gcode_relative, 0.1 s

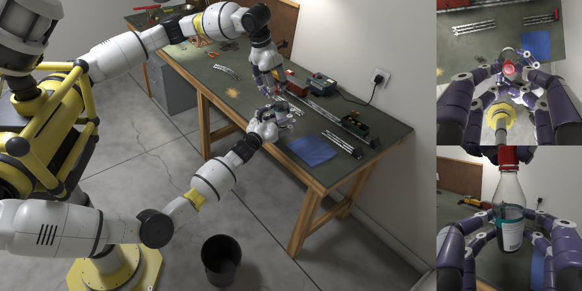R 960 399 1007, 59 81 2, 79 -58 22, 65, tips 29 -45 234, 29 46 234, -29 47 234, -29 -46 234. L 895 383 1145, 30 4 -95, 42 -90 10, 27, tips 30 25 235, 29 -28 234, -29 -10 228, -29 10 229. Camera 699 -719 1858, -3 72 -70, 100 4 -1

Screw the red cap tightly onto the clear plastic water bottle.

T1 G91 G1 X-0.1 Y0.1 Z0.0 A0.0 B0.0 C0.0 S50.2
T2 G91 G1 X-1.0 Y4.7 Z-0.1 A2.7 B0.3 C-8.8 S12.3
